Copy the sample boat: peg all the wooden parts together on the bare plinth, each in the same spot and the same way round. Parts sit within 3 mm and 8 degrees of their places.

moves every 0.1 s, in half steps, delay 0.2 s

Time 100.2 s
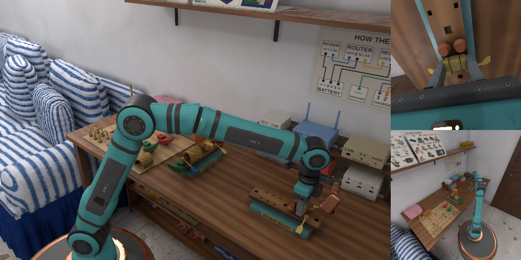C528 R590685455500600500564499577043

R499510498
hold
hold
hold
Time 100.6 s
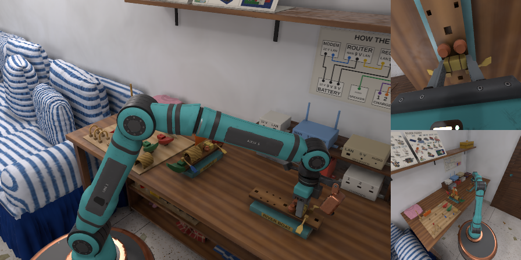C528 R590687455500600500564500577043

R498500501502500499510
R498500501502500499509
hold
hold
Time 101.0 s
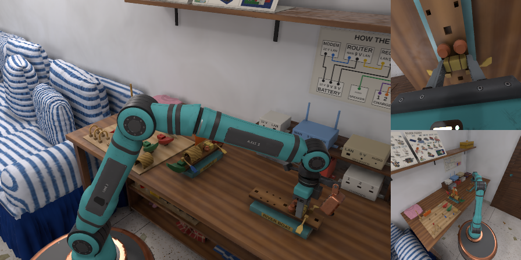C528 R591687455500600501564499577052

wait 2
R497472500
R496450501
R486432512
R471428527
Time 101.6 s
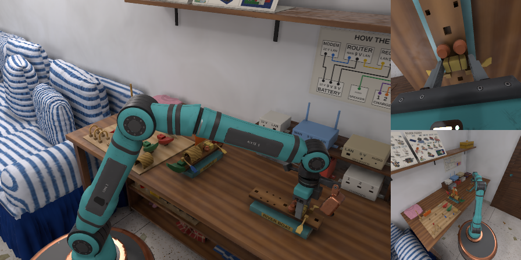C528 R591686455500600501564499577052

R447430549
R426430570500502500500
R413432586
R408432593500502500488
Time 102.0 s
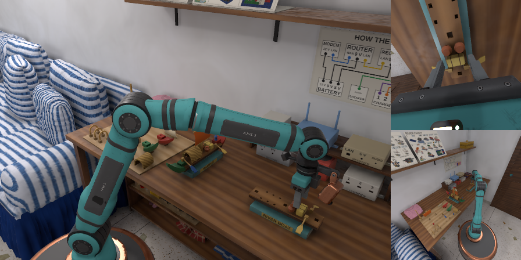C528 R586675460501600501564499577052

R406432593
R406428591
R408426590
R410422588
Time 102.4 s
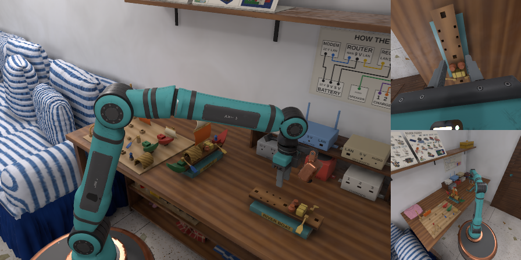C528 R571665475501600501565499576040

R410422588
R410420588
R408420590501502502500
R408422590
